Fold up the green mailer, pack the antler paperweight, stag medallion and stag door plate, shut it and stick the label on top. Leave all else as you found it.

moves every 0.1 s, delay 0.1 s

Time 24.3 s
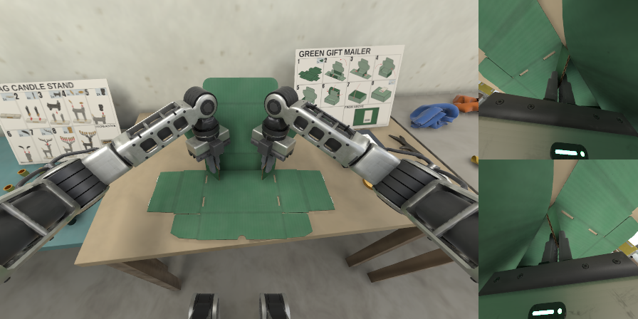C549 R521611338489598486565497424006e576570295 L483611338513598486563503578006e428570294 E500549

R498504506495520506500 L502504507496480495500
R507503498500493498500 L494502499501507503500
R512501494505475494500 L488500494505525507500
R514500493507470492500 L486500493507531508500
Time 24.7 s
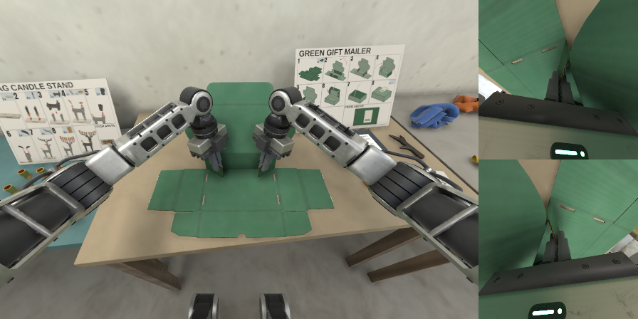C549 R521612337489598485571497430003e576570294 L483612337511598486569503572003e428570294 E500549

R515500495509469492500 L486500494508532508500
R515500496510468492500 L486499495509532508500
R515499497510467493500 L485499496511532507500
R514499498511468495540 L485499498511532506540
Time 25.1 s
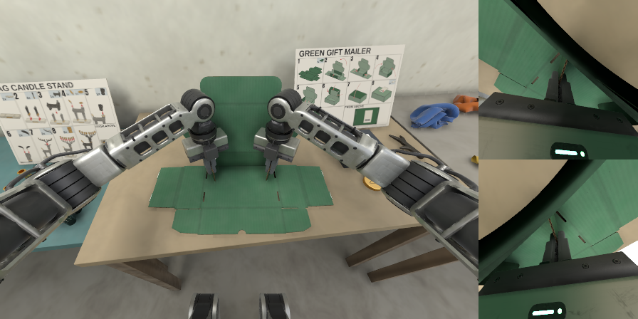C549 R526611336499600496594500465003e582568293 L478611335502600496592500538003e422568293 E500549

R512497500507474497540 L488497500506527504540
R508493501500481499533e508489503 L493492501500519501527
R505484503496486500500 L495484502496513499500e496487506
R504475502495489501500 L496476502496510499500e496481509
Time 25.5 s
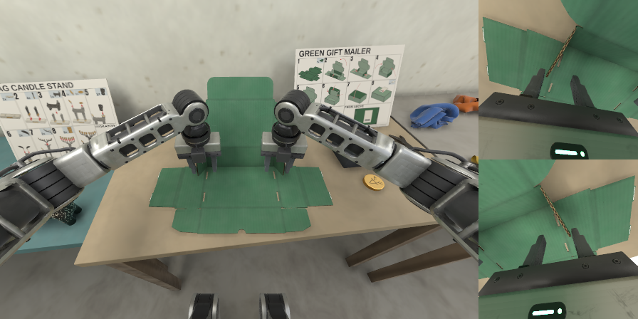C549 R530608336500600499600500496051e587564293 L474608335500600499600500508050e417565293 E500549

R506470496497493501500e510477506 L494470496497507499500e489475508
R510469487499498501500e522471502 L490469486499503499500e479473502
R516478475501500502500e531480490 L485478474501500498500e470482491
R520492464501500504500e537495477 L481492464501500496500
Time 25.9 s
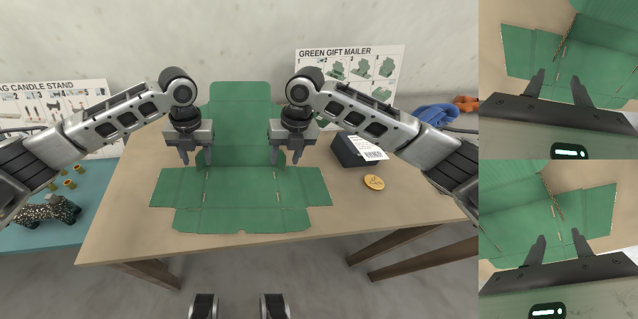C549 R536596329498600498600502502051e595555294 L469596328503600498600498501050e409555293 E500549

R522501459501500504500 L478501459501500496500
R522503458501501504500 L478503458501500496500
R519506457501501503500 L483506457501500497500
R514509456500500502500 L488509455500500498500
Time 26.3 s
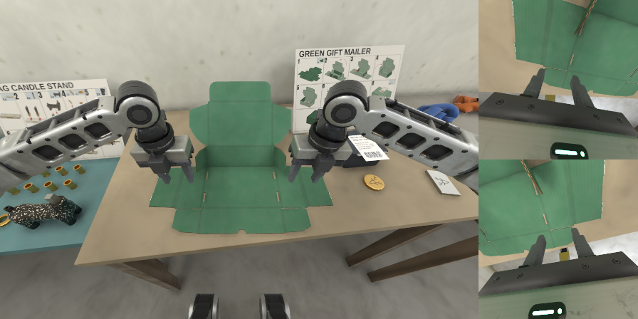C549 R544597313493600500600507501051e610556280 L461597312507600500600493501050e394556280 E500549

R508513455500500501500 L493513455
R503515456 L497515456500499499500
R500512468 L500512468
R500505486 L500505486
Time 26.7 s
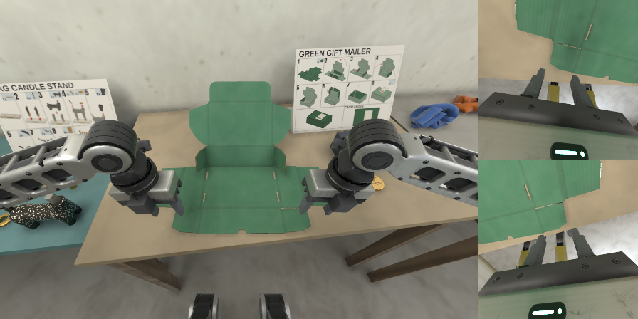C549 R546603295492600501600508501051e617556270 L460603294509600501600491502050e388558270 E500549

hold
hold
hold
hold
R500520507 L501520507
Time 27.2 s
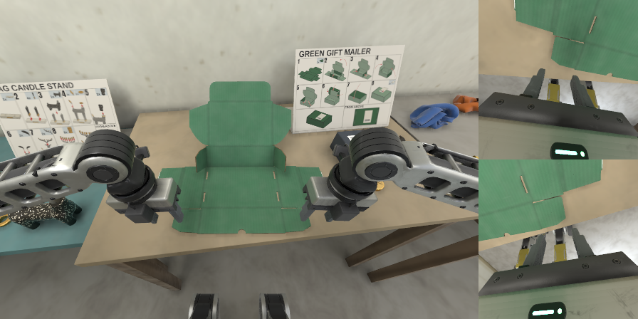C549 R546603295492600500600508501051e617556270 L460603294509600501600491502050e387558270 E500549

R499539512 L502539512500501500500
R499543509 L502543509
R498534503 L503534504
R496522500 L503522500500500500500
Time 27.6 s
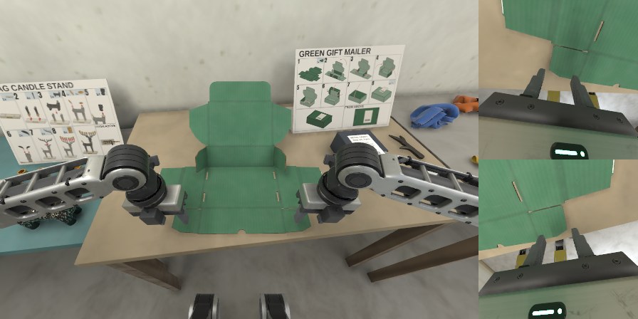C549 R545619299492600500600508501051e615562268 L461619297509600500600491501050e390564268 E500549

R495512500 L504512500
R494504500 L506504500
R493500499500500501500 L508500500e504501506
R493494500500500502500 L508493500500500498500
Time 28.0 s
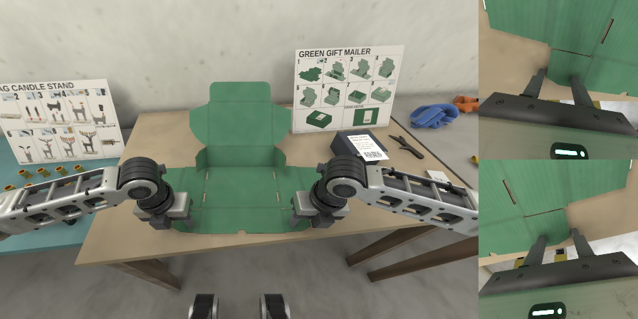C549 R543621298492600500600508501052e613564269 L462621297508600500600492501051e392566270 E500549

R494485500500500503500 L507485500500500497500
R491478500 L509478500
R489479499 L510479500
R498496499500499504500 L501496500500500496500
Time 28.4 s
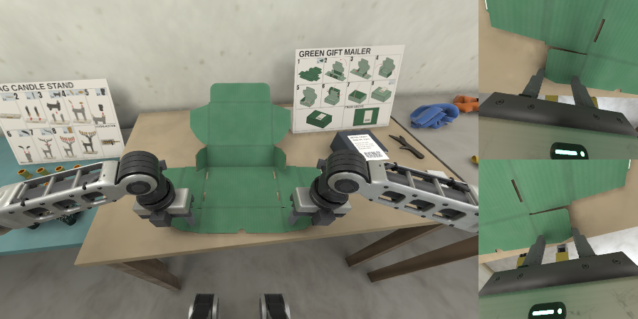C549 R542615299491600500600509501053e613563271 L464615297509600500600491502052e392564272 E500549

R509514500500499506500 L491514500500500494500
R509519500 L491519499
R503514500e503499496 L498514500
R495505500500500501500 L505506500500500499500
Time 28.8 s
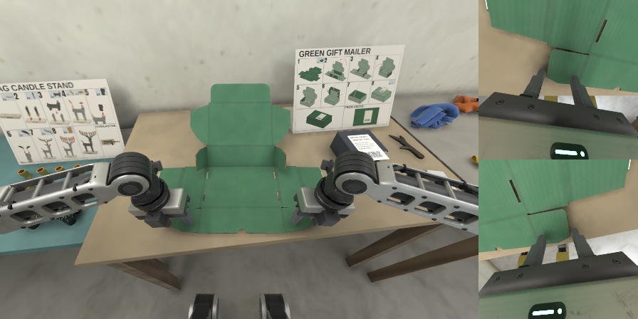C549 R544620298486599500599514502051e616562267 L461620297514599500599486502050e389564267 E500549

R492496500500500503500 L508497500500500497500
R490486500500500507500 L509486500500500494500
R488479499500500511500 L511478500500500490500
R484476499500500513500 L516476500501501487500
